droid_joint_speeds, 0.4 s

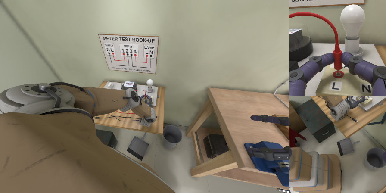R joints 120 47 -103 113 -38 36 -171, 356 -92 399, -6 73 -68, 98 -7 -16, 126, tips 0 -74 146, 0 74 147. L joints 56 12 -129 49 -58 -91 -67, 502 426 76, 76 66 -2, 66 -76 -1, 5, tips 0 11 145, 0 -11 145. Torso joints 596. Base. Camera 78 54 647, 52 47 -71, 67 -75 0

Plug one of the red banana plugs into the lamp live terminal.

[0.00, 0.00, 0.00, 0.00, 0.00, 0.00, 0.00, 0.00, 0.000, 0.000, 0.000, 0.000, 0.000, 0.000, -0.05, -0.07, -0.11, -0.14, 0.13, 0.11, -0.05, 1.00, 0.000, 0.000, 0.000, 0.000, 0.000, 0.000, 0.000, 0.000, 0.000, 0.000]
